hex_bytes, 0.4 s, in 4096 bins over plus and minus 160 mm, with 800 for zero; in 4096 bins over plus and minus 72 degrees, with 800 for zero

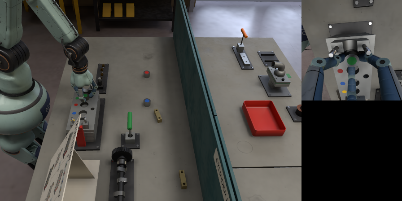R -266 872 955, 0 100 1, 85 1 -53, 28, tips 0 -25 146, 22 13 146, -13 7 146. Base. Camera 977, 2 68 73, 100 -3 0

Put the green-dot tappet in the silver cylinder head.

80080080080D805800C9880073584A8DC8A786774F86684F800800800
